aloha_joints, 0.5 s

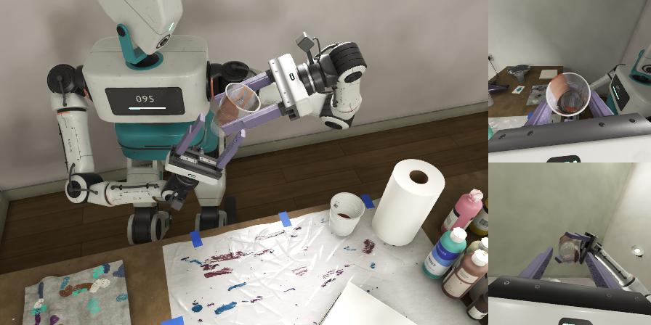R joints 49 -6 -69 88 40 43 -74, 369 218 1096, 4 50 87, -2 87 -50, 85. L joints 79 67 -23 95 -40 90 -16, 375 229 1144, 14 -92 -36, -96 -22 17, 69. Torso joints 168. Camera 978 268 1652, -68 0 -74, 1 100 -1
[1.381, 1.162, -0.409, 1.666, -0.697, 1.575, -0.284, 0.54, 0.847, -0.102, -1.202, 1.530, 0.692, 0.742, -1.299, 0.66, 0.168]

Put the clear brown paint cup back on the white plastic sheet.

[1.539, 1.095, -0.441, 1.476, -0.739, 1.720, -0.259, 0.53, 0.847, -0.102, -1.202, 1.530, 0.692, 0.742, -1.299, 0.66, 0.168]
